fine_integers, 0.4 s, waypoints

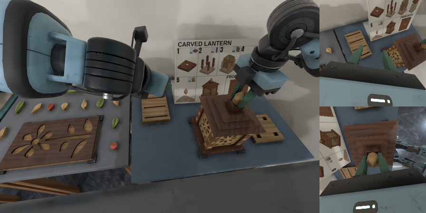R 404 -285 244, -1 -1 -100, -99 -11 1, 30. L 464 -42 280, 58 -42 -70, -58 -81 0, 55. Base. Head -7 52. Camera 167 -9 550, 61 -7 -79, -12 -99 0
40432,-28469,24355,23370,-20866,-31,3003,46392,-4217,28005,25687,-8245,10725,5487,0,0,0,-1216,9077

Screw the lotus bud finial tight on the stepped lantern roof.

40402,-28531,24383,21291,-22938,-126,2122,46396,-4239,27991,25679,-8311,10700,5487,6,0,4,-1150,9048
